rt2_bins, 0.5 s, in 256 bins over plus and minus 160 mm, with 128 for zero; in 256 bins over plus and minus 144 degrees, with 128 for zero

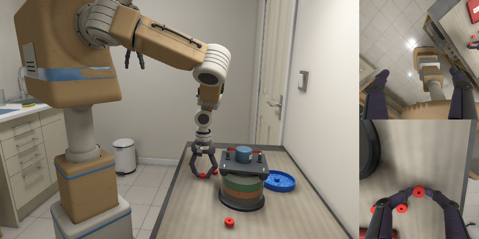R 342 -326 30, 0 1 -100, -50 86 1, 23, tips 0 -20 146, 0 19 147. L 327 117 444, 0 0 -100, 0 -100 0, 126, tips 0 75 146, 0 -74 147. Base. Camera -256 -869 467, 64 72 -25, 75 -67 -2

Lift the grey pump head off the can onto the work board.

0 128 128 180 128 128 115 133 128 115 128 128 142 128 128 128 128 128 128 128 0 128 128 128 128 128 128 128 128 128
